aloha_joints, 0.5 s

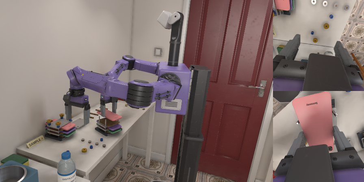R joints 101 -1 79 88 -51 -95 -28, 402 115 114, 0 0 -100, 59 81 0, 74. L joints 110 71 73 103 -47 -110 -38, 490 361 167, 0 0 -100, -96 27 0, 93. Torso joints 737. Base. Camera 123 1192 566, 11 -96 -27, -99 -13 6
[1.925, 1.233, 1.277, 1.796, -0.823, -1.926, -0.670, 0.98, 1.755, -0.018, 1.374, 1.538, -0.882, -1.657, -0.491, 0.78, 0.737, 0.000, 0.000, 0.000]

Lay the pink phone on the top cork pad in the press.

[1.924, 1.235, 1.276, 1.799, -0.825, -1.924, -0.670, 0.98, 1.676, -0.028, 1.340, 1.523, -0.979, -1.607, -0.504, 0.70, 0.738, 0.000, 0.000, 0.000]
